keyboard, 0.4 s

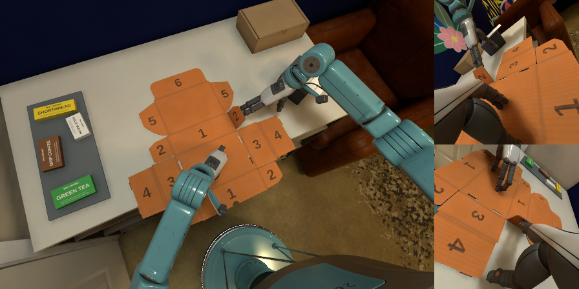R 233 659 351, 25 97 5, -95 25 -16, 96, tips 24 25 125, 27 148 92, 4 153 102. L 46 688 149, -1 100 2, -50 1 -87, 82, tips 14 1 126, 21 -98 127, 4 -94 125. Base. Camera 1454, 8 95 32, 100 -8 0

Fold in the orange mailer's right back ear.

R> a38 r7 s18 thumb 0 -2 1 index 2 1 -1 L> k1 z9 thumb 0 1 0 index 0 -1 0
